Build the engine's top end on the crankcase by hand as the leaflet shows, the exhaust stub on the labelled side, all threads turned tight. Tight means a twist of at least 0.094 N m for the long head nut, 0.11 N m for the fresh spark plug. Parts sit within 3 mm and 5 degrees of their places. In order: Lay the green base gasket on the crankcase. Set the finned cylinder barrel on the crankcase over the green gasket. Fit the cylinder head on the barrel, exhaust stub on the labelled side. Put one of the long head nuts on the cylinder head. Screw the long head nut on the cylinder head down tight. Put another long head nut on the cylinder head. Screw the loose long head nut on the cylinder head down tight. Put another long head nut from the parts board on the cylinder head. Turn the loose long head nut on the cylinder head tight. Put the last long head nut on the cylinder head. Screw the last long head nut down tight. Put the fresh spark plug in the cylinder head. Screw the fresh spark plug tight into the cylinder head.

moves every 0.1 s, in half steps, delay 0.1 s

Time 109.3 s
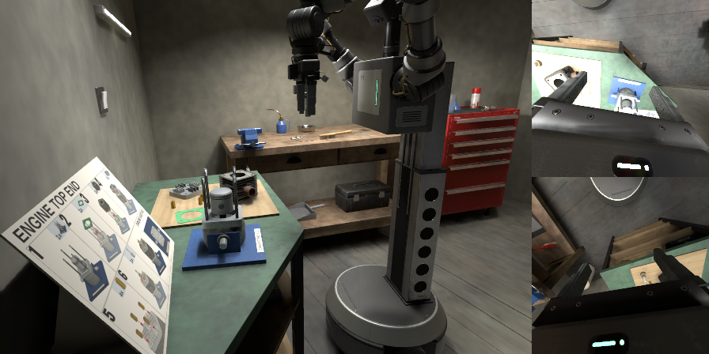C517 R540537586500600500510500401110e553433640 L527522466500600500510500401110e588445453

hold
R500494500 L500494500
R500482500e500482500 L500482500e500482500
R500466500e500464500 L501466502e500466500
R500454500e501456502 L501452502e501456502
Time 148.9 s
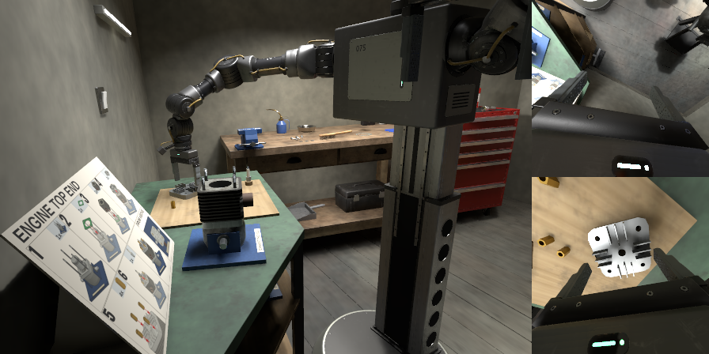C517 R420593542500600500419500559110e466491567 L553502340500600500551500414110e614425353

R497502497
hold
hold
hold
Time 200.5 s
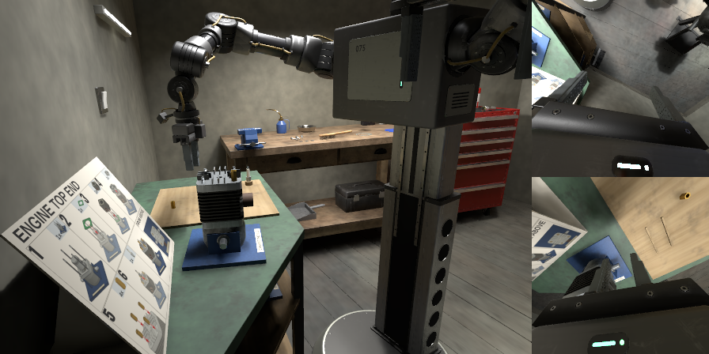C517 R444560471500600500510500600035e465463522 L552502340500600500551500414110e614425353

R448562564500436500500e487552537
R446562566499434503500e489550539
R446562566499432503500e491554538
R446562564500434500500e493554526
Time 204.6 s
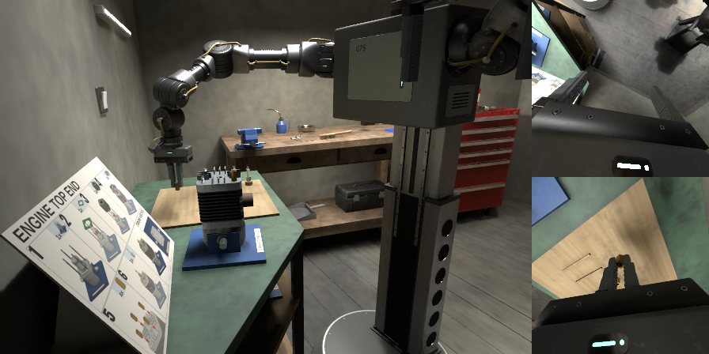C517 R426578490499600500400499508012e461480533 L553502340500600500551500414110e614425353

R549440433500446500500
R549438433499446498500
R549438433499448498500
R549438433500448500500
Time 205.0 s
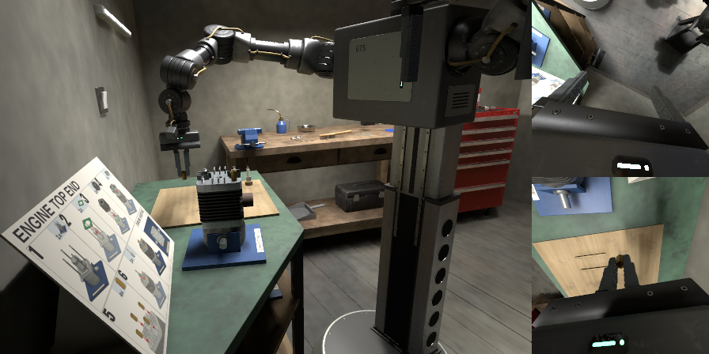C517 R437565475500600500406500467012e463470525 L553502340500600500551500414110e614425353

R549438433500446500500
R549438433499446498500
R549442433501448497500
R550456431500444500500e532458438
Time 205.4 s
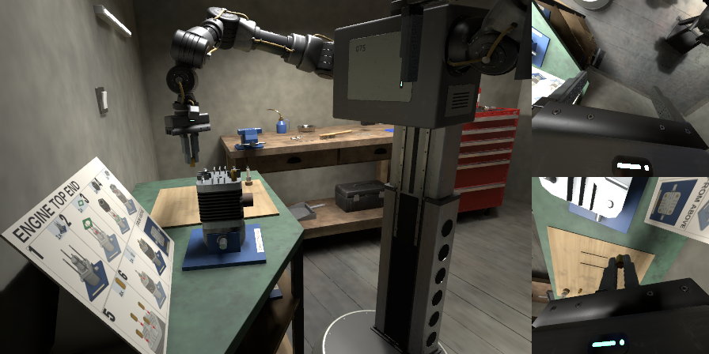C517 R448551461500600500426499432012e468459516 L553502340500600500551500414110e614425353

R549474429500444500500
R538504449500460500500
R519526473500478500500
R505524491
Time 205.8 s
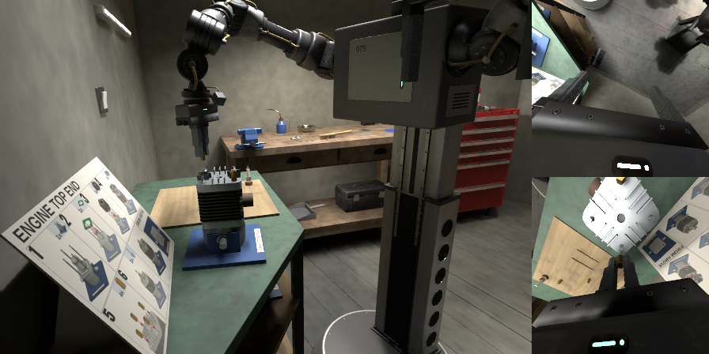C517 R458546447500600500456500410012e474453503 L553502340500600500551500414110e614425353

R498508501
hold
hold
hold
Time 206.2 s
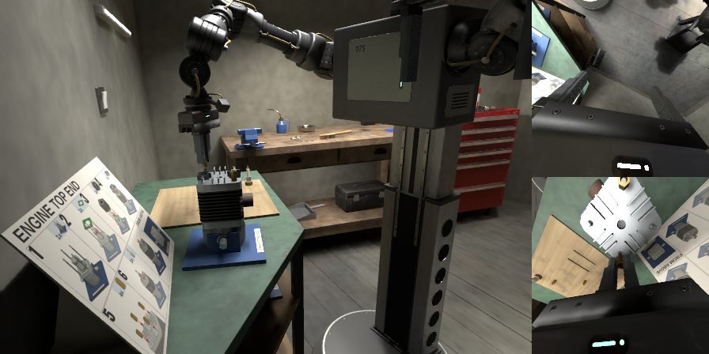C517 R459549446500600500460500408012e474455502 L552502340500600500551500414110e614425353

hold
R500502500
R500506500
R500510500
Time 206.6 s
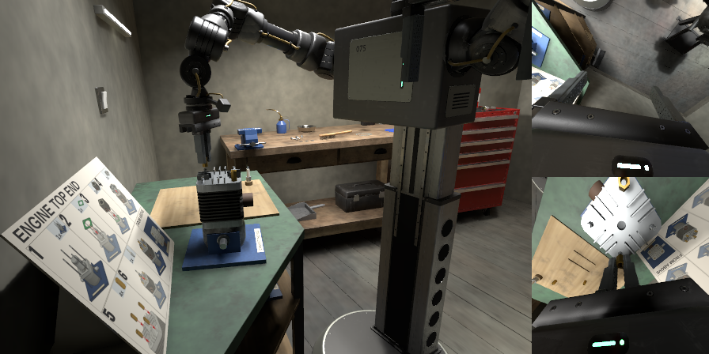C517 R459549446500600500460500409012e474455502 L553502340500600500551500414110e614425353

R500510500
R500510500
R500510500
R500510500
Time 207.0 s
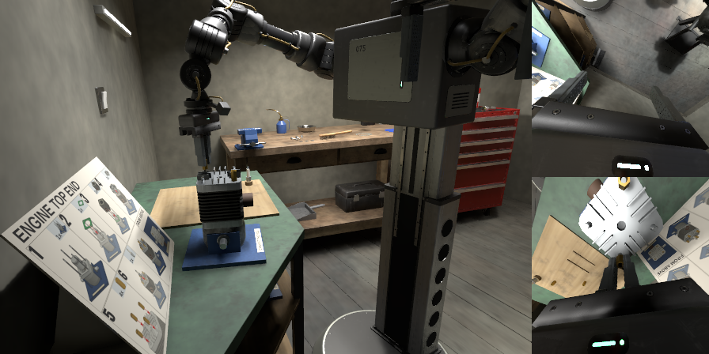C517 R459551446500600500459500409012e473456501 L553502340500600500551500414110e614425353

R500510500
R502508499
R502502499
hold
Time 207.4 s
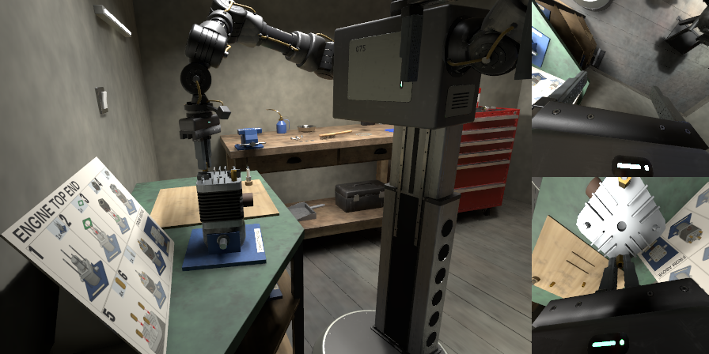C517 R459553446500600500459500409012e473458501 L553502340500600500551500414110e614425353

hold
R502502499500546500500
R502504499500592500500
R502504499500608500500
R502504499500612500500
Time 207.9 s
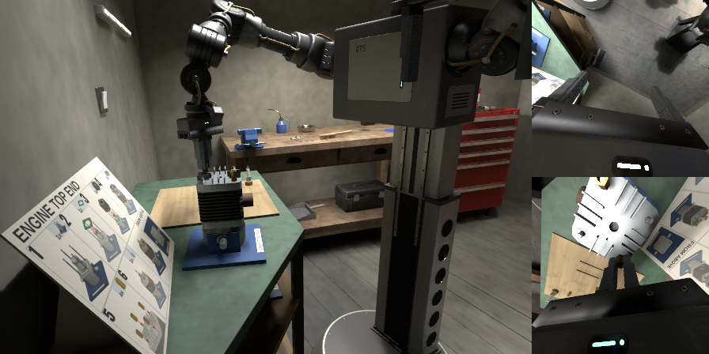C517 R459553446500600500432500427012e472460502 L553502340500600500551500414110e614425353

R502504499498612501500
R502504499498612501500e495510504
R502502499500614500500
R502502499500612500500e500500500
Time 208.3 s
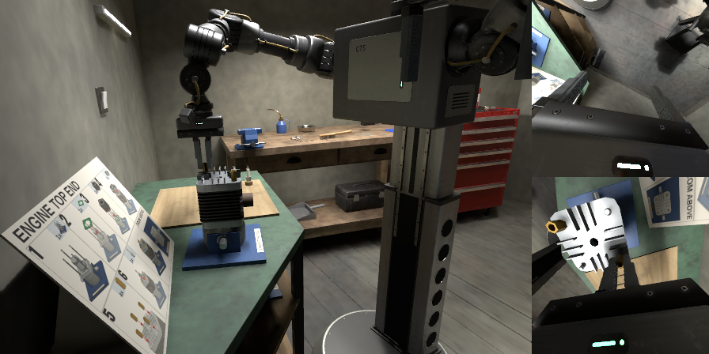C517 R459553446500600500400500501012e470464503 L553502340500600500551500414110e614425353

R502502499500614500500
R502502499500614500500e501498497
R502502499500612500500e502496499
R502502499500612500500e502496499
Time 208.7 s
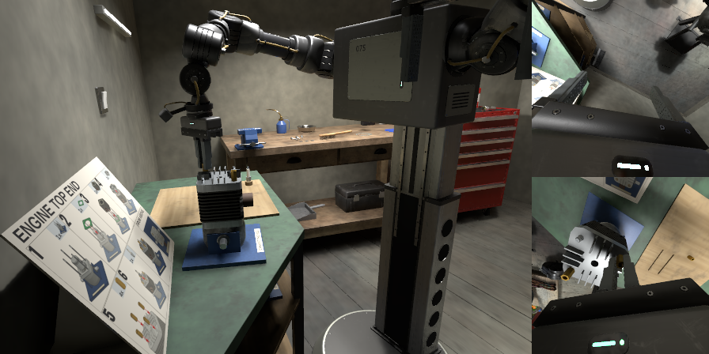C517 R459553446500600500434500575012e470464503 L553502340500600500551500414110e614425353

R502502499500610500500
R502502499500610500500e500500500
R502502499500612500500e502494499
R502502499500612500500e500500500
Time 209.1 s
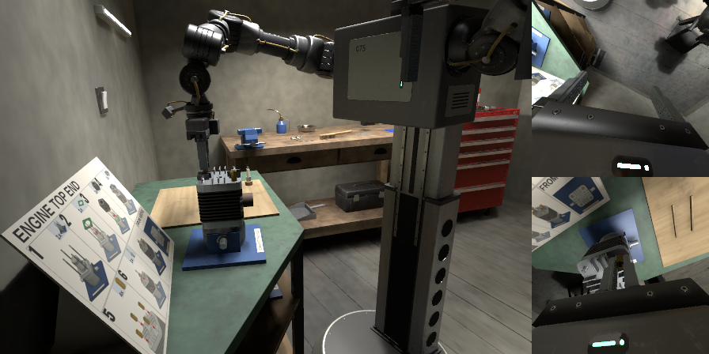C517 R459553446500600500512500599012e470464503 L553502340500600500551500414110e614425353

R502502499500612500500e500500500
R502502499500610500500
R502502499500612500500e499504498
R502502499500610500500e501500497
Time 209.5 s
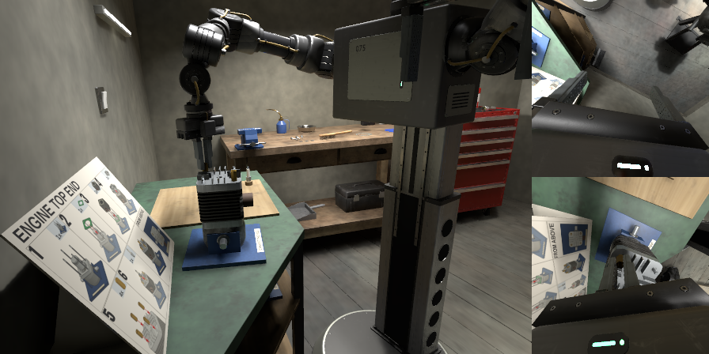C517 R459553446500600500582500557012e470464503 L553502340500600500551500414110e614425353

R502502499500612500500e502496499
R502502499500610500500
R502502499500610500500e499502498
R502502499500608500500
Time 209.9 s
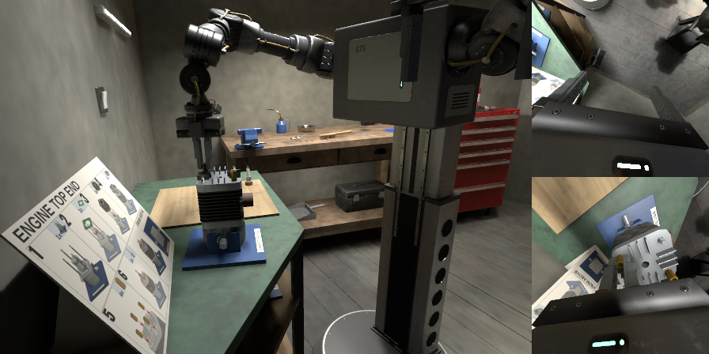C517 R459553446500600500597500478012e470465503 L553502340500600500551500414110e614425353

R502502499500592500500e498506501
R502502499500564500510
R502502499500534500509
hold
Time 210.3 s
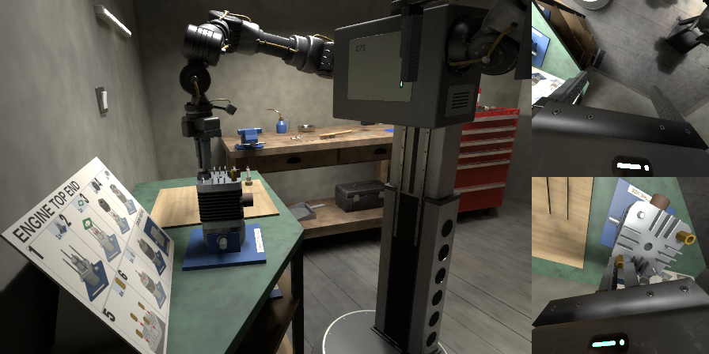C517 R459553446500600500563500422012e470465503 L553502340500600500551500414110e614425353

hold
R500500500500492500500
R500500500500454500500
R500500500500412500500
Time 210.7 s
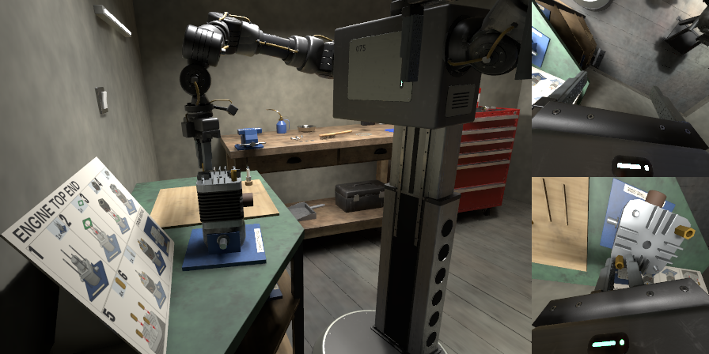C517 R459553446500600500561500421021e470466503 L553502340500600500551500414110e614425353

R501500502500392500500
R501500502500388500500e510472494
R500500500500388500500
R499500503500388500500
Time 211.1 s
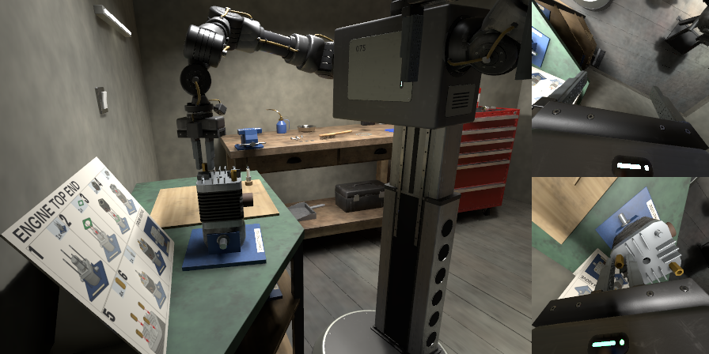C517 R459553446500600500598500482021e471462502 L553502340500600500551500414110e614425353

R499500503500390500500
R498500501500388500500
R500500500500388500500e506488493
R500498500500388500500e500500500
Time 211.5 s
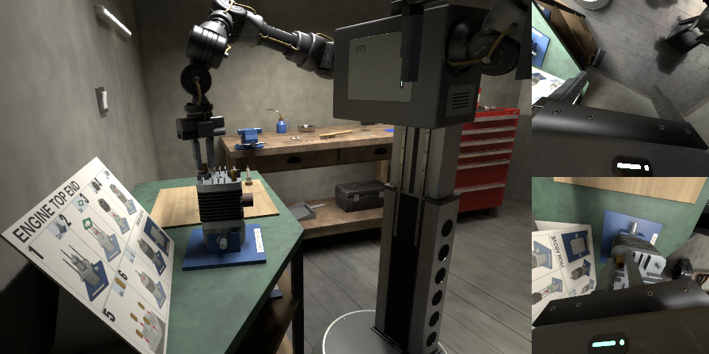C517 R459553446500600500580500561021e473457501 L553502340500600500551500414110e614425353

R500498500500388500500
R500500500500388500500e501498502
R500500500498390501500e497502503
R500500500500388500500e499500503
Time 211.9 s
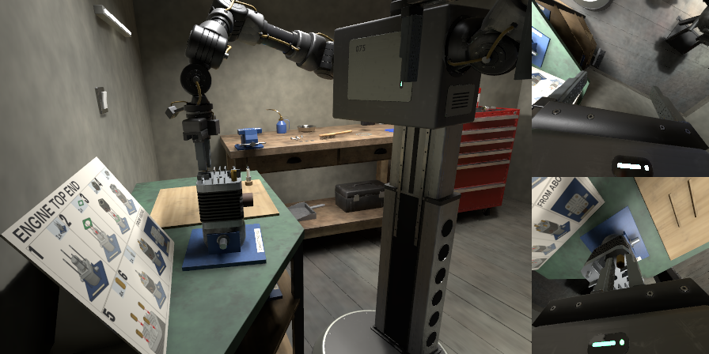C517 R459553446500600500508500600021e474456500 L553502340500600500551500414110e614425353

R500500500500388500500e500502500
R500500500500390500500
R500500500500388500500e499500503
R500500500500388500500e497504503
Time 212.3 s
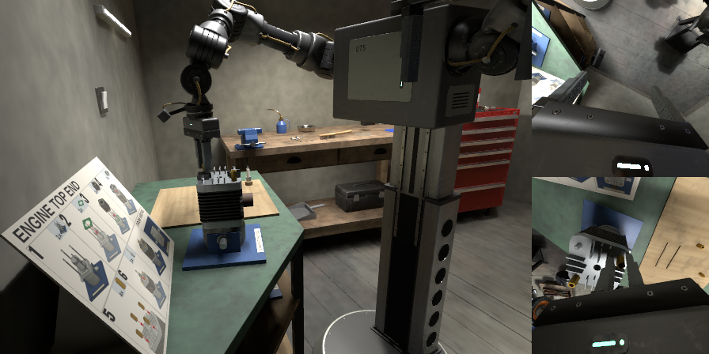C517 R459553446500600500432500573021e474456500 L553502340500600500551500414110e614425353

R501500502500390500500
R500500500500390500500e499502503
R500500500500390500500
R499500503500388500500e499502503
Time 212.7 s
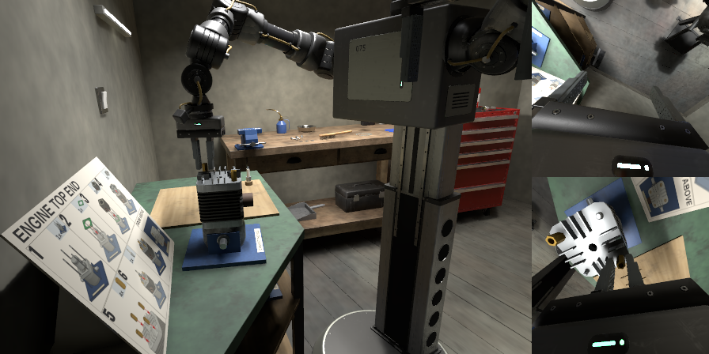C517 R459553446500600500400500498021e474456500 L553502340500600500551500414110e614425353

R500500500500388500500e498502505
R500500500499394498500
R500500500500410500500
R501500502500434500500
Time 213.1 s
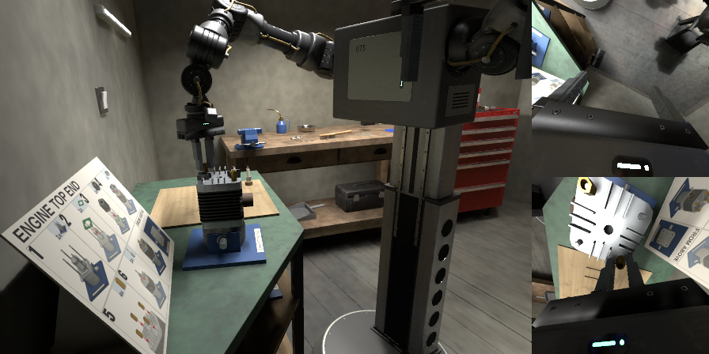C517 R459553446500600500434500425021e474456501 L553502340500600500551500414110e614425353

R502498499500466500500
R500500500500488500500
hold
R501500502500502500479
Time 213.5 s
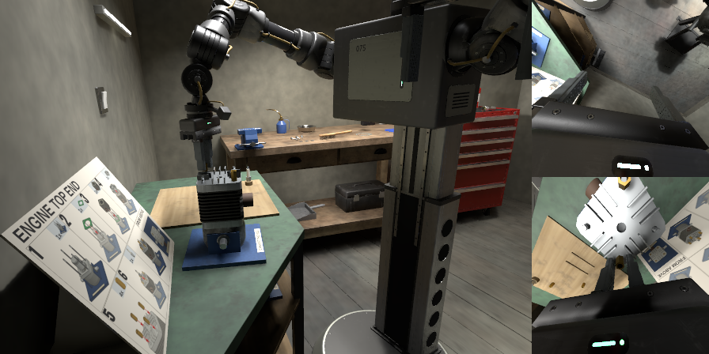C517 R459553446500600500460500408021e475454500 L553502340500600500551500414110e614425353

R500498500500502500500
hold
R500500500
hold
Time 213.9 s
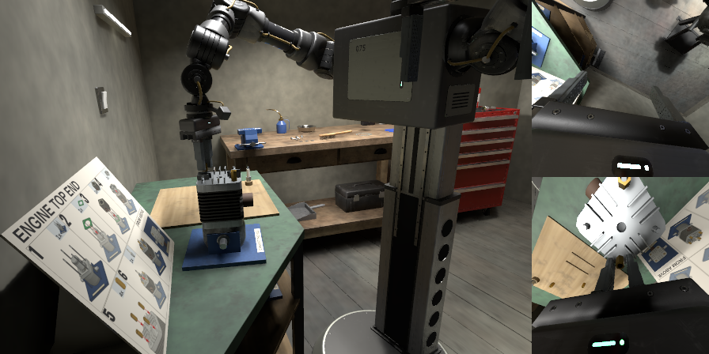C517 R459553446500600500460500409021e475454500 L553502340500600500551500414110e614425353

hold
hold
hold
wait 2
R500500500500546500500
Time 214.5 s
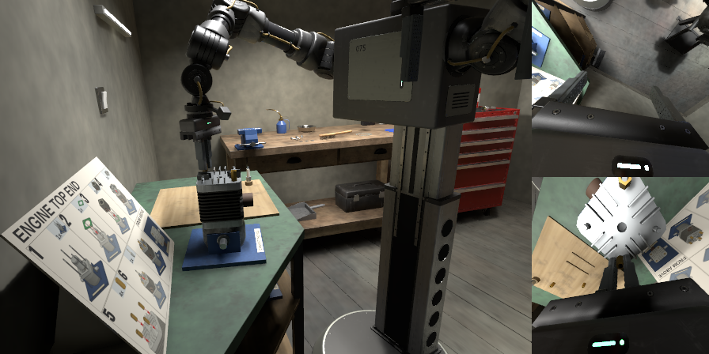C517 R459553446500600500459500409012e475454500 L553502340500600500551500414110e614425353

R500500500500592500500
R500500500500608500500
R500500500500612500500
R500500500500614500500
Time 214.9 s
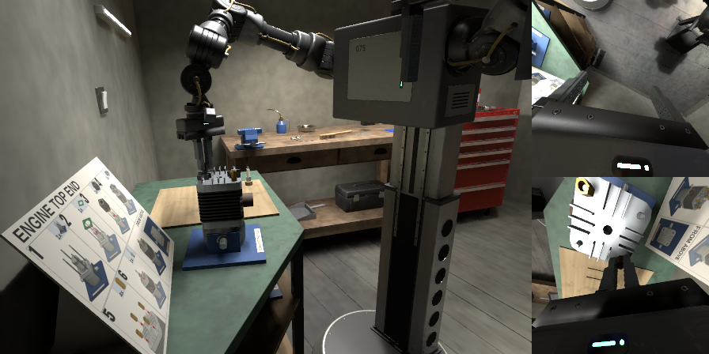C517 R459553446500600500418500442012e473458501 L553502340500600500551500414110e614425353

R500500500500612500500
R501500502500610500500
R501500502500610500500e495512504
R503500501500610500500
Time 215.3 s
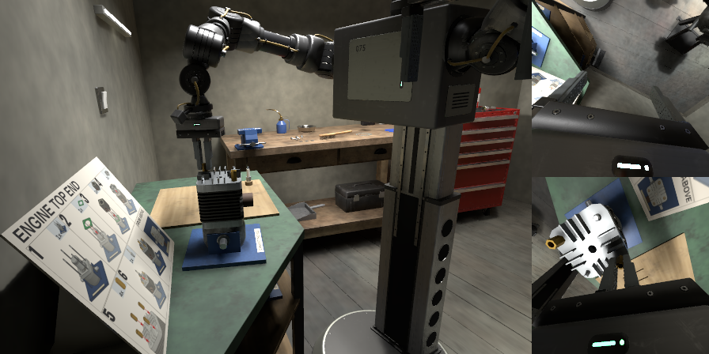C517 R459553446500600500403500524012e470464503 L553502340500600500551500414110e614425353

R503500501500610500500e500500500
R503500501500612500500
R503500501500610500500e502496495
R503498501500610500500
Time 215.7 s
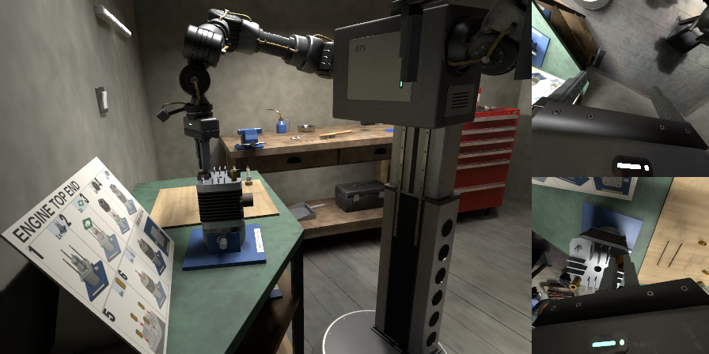C517 R458553446500600500452500588012e470465503 L553502340500600500551500414110e614425353

R504498500500612500500e501498497
R504498499500612500500e502498495
R504498499500612500500e503494497
R504498499500610500500
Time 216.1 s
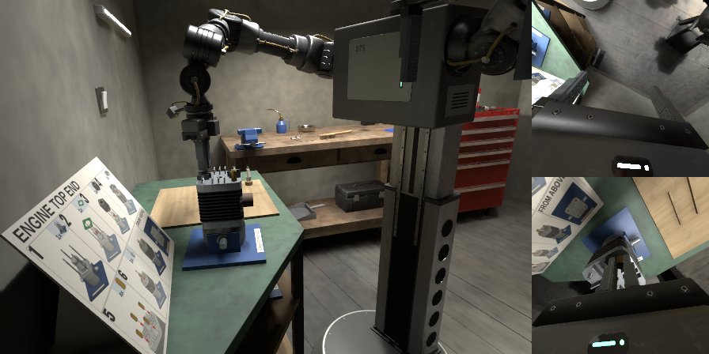C517 R458553446500600500533500594012e470464503 L552502340500600500551500414110e614425353

R504498499500610500500e499504498
R504498499500610500500e501498497
R503498497500612500500e502496499
R501498497500612500500e502496499
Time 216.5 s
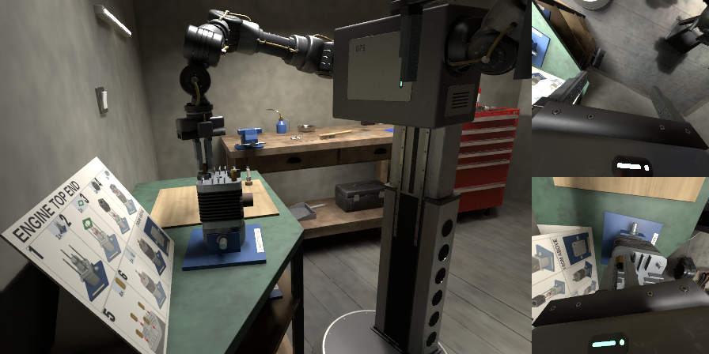C517 R459553446500600500592500540012e470464503 L552502340500600500551500414110e614425353

R501498497500612500500e501498502
R501498497500612500500e500500500
R501498497500608500500e500500500
R501498497498588501500
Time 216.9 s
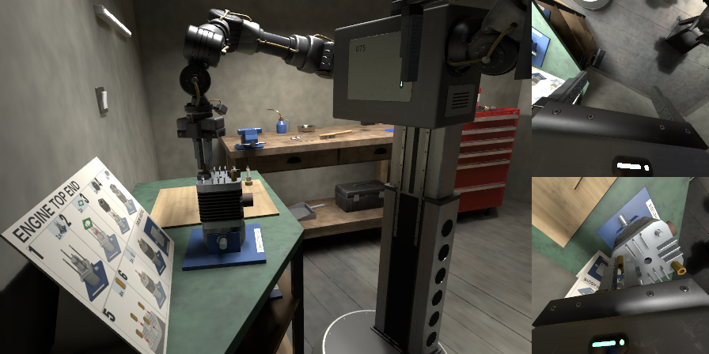C517 R459553446500600501591500458012e470464503 L553502340500600500551500414110e614425353

R501498497498564501510
R499498498500536500509
hold
hold
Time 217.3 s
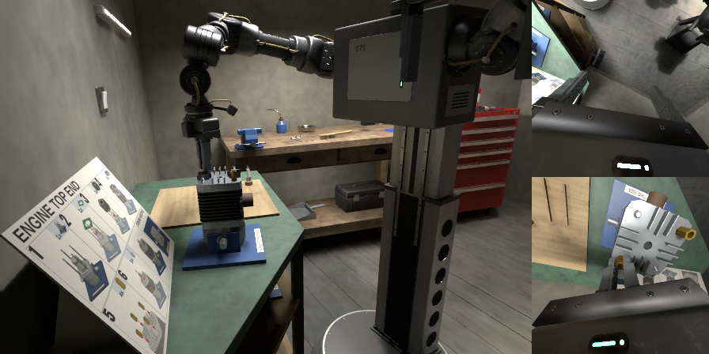C517 R459553446500600500559500419014e470466503 L553502340500600500551500414110e614425353

R500500500500492500500
R500500500500454500500
R500500500500412500500e507478497
R501500502500392500500
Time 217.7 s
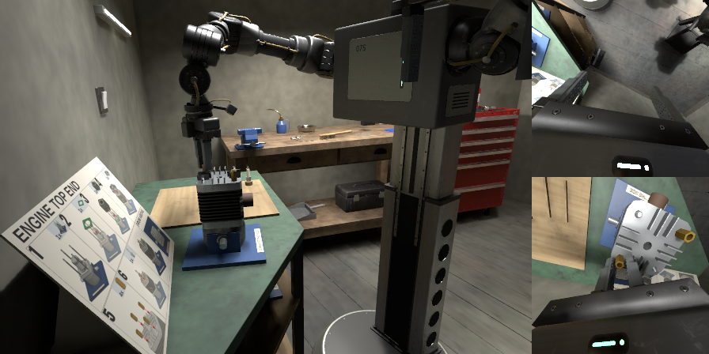C517 R459553446500600500570500428021e470465503 L553502340500600500551500414110e614425353

R501500502500388500500
R500500500500388500500e510474494
R500500500500388500500
R501500502500388500500
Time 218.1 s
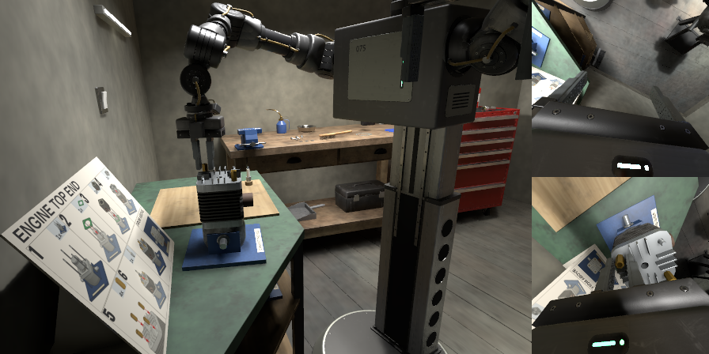C517 R459553446500600500600500502021e472460502 L553502340500600500551500414110e614425353

R501500502500388500500
R501500502500388500500e504492499
R498500501500390500500e498504501
R498500501500388500500e498504501
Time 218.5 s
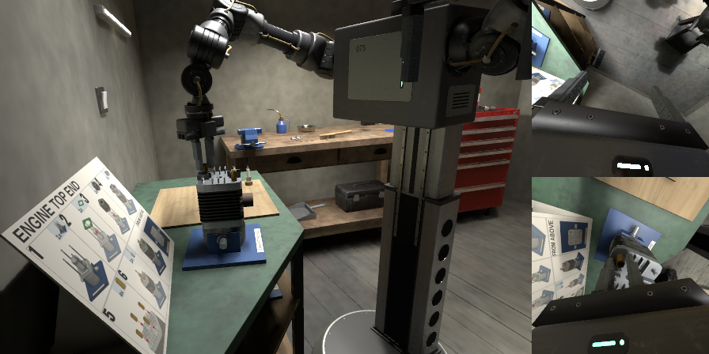C517 R459553446500600500566500575021e474456501 L553502340500600500551500414110e614425353

R500500500500390500500
R502500499500390500500e500500500
R502500499500386500500
R500500500500388500500e499502503
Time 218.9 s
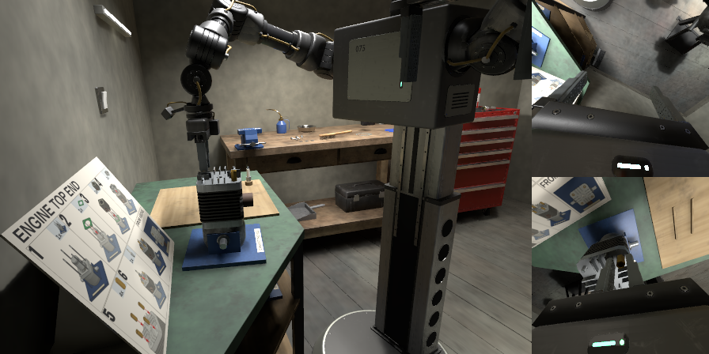C517 R459553446500600500488500599021e474457501 L553502340500600500551500414110e614425353

R500500500500390500500e497504503
R499500503500388500500e499500503
R500500500500388500500e499500503
R500500500500388500500
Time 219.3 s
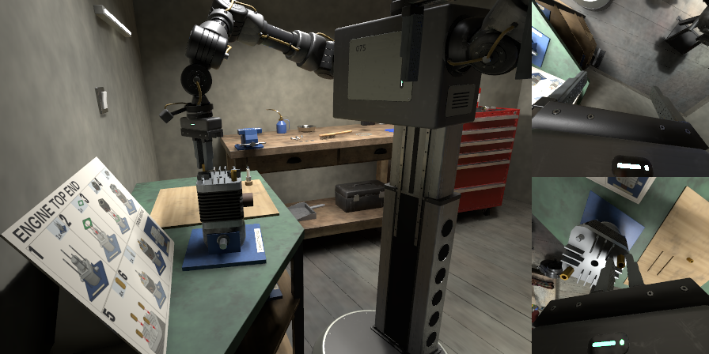C517 R459553446500600500418500557021e474457501 L553502340500600500551500414110e614425353

R501500502500388500500e499500503
R501500502500390500500e497506503
R501500502500388500500e499500503
R500500500500390500500e500500500
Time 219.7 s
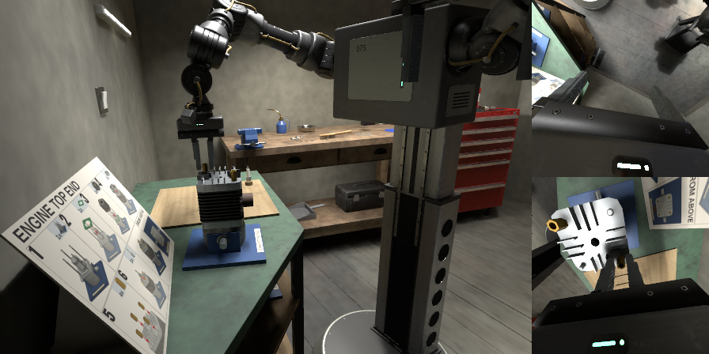C517 R459553446500600500403500477021e473457501 L553502340500600500551500414110e614425353

R500500500500394500500
R500500500500410500500e498504501
R500500500500436500500
R498500501500466500500
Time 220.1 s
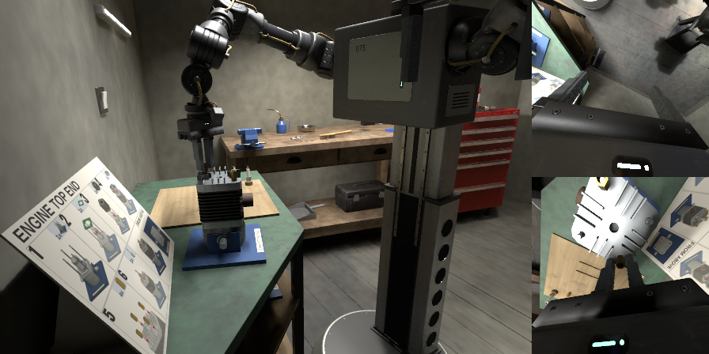C517 R459553446500600500446500416021e473456501 L553502340500600500551500414110e614425353

R500500500500488500500
hold
R501500502500500500479
hold
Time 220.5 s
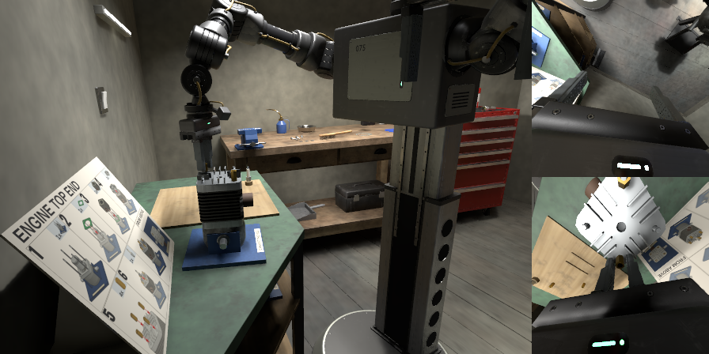C517 R459553446500600500459500409021e474456501 L553502340500600500551500414110e614425353

R500500500
hold
hold
hold
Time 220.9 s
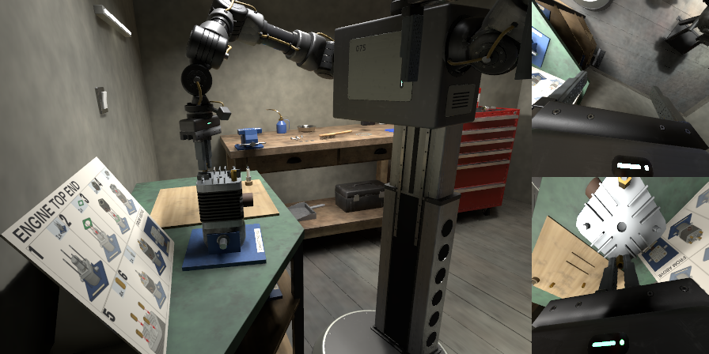C517 R459553446500600500459500409012e474456501 L553502340500600500551500414110e614425353

R500500500500546500500
R500500500500594500500
R500500500500610500500
R500500500500610500500
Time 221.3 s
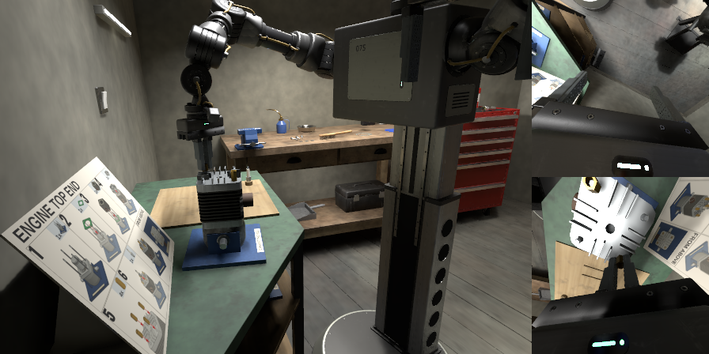C517 R459553446500600500424500435012e472459502 L553502340500600500551500414110e614425353

R500498500500610500500
R500498500500612500500
R500498500500612500500e497510503
R502498499500612500500
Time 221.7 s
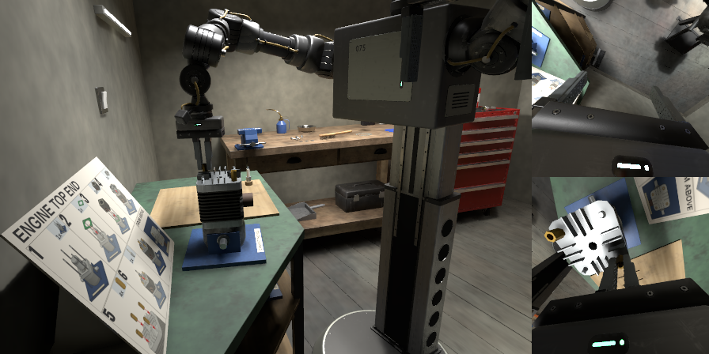C517 R459553446500600500401500513012e470464503 L553502340500600500551500414110e614425353

R502498499500612500500e500500500
R502498499500610500500e501494502
R502498499500610500500e502492499
R502498499500610500500e501498502
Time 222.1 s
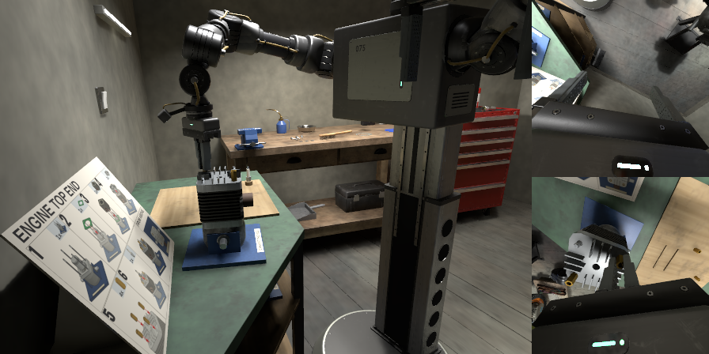C517 R459553446500600500444500583012e470464503 L553502340500600500551500414110e614425353

R502498499500610500500e502496499
R502498499500612500500
R502498499500612500500e500500500
R502498499500610500500e502494499
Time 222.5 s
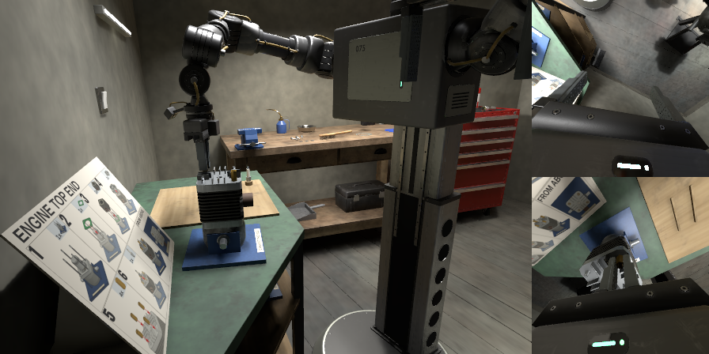C517 R459553446500600500524500597012e470465503 L553502340500600500551500414110e614425353

R502498499500610500500e500498500
R502498499500612500500e500500500
R502498499500610500500e501500497
R502498499500612500500e502496495
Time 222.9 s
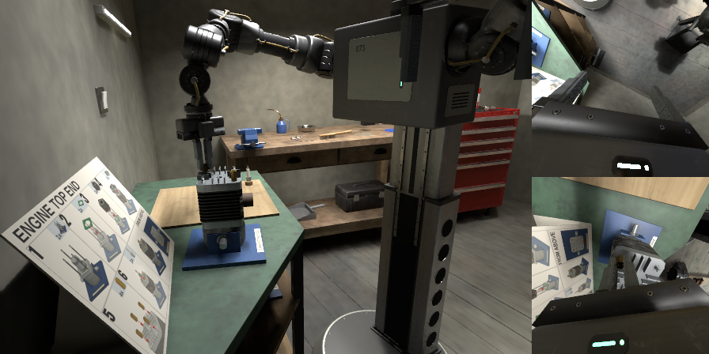C517 R459553446500600500587500549012e470464503 L553502340500600500551500414110e614425353

R501498497500614500500
R501498497500612500500e501498497
R501498497500612500500
R501498497500608500500e501498497
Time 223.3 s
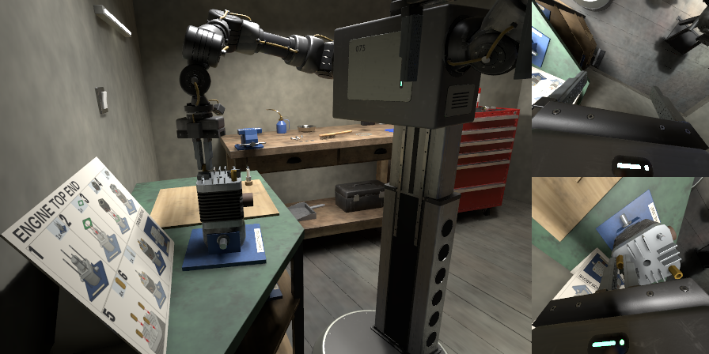C517 R459554446500600500594500467012e470464503 L553502340500600500551500414110e614425353

R501498497500588500500
R501498497500566500510
R501498497500536500509e500500500
hold
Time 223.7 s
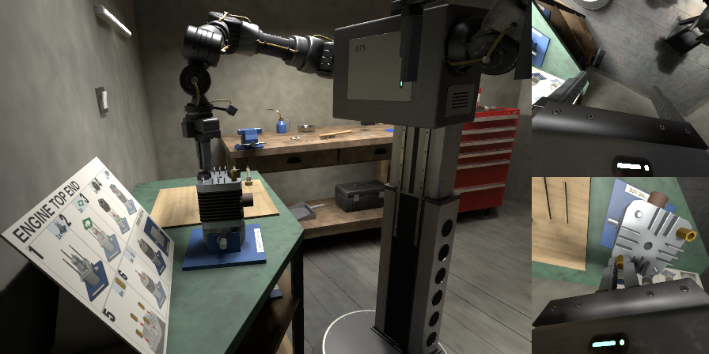C517 R459553446500600500560500420018e470466503 L553502340500600500551500414110e614425353

R502500499
R501500502500492500500
R499500503500454500500
R499500503500412500500
